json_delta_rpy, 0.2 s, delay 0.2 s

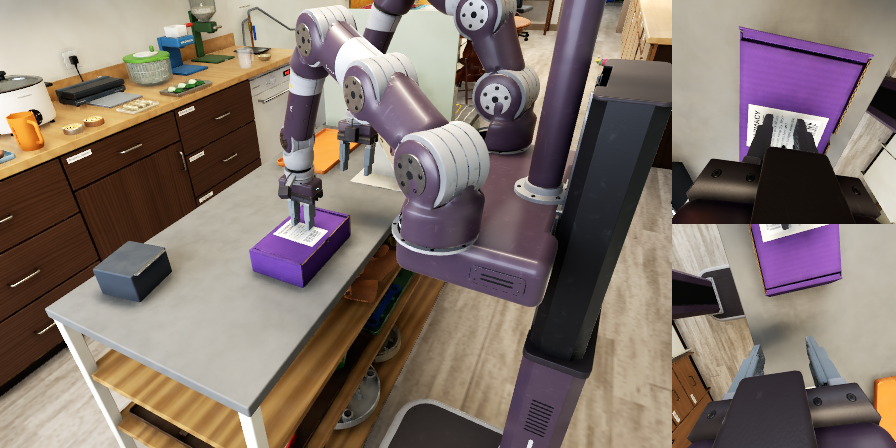R 416 -198 160, -1 17 -98, 100 2 0, 60. L 465 -9 84, 4 0 -100, -100 -4 -4, 31. Base. Camera -118 748 673, 46 -71 -53, -86 -51 -5

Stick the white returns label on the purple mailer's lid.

{"left": {"position": {"x": -1.3, "y": -0.2, "z": -5.1}}}
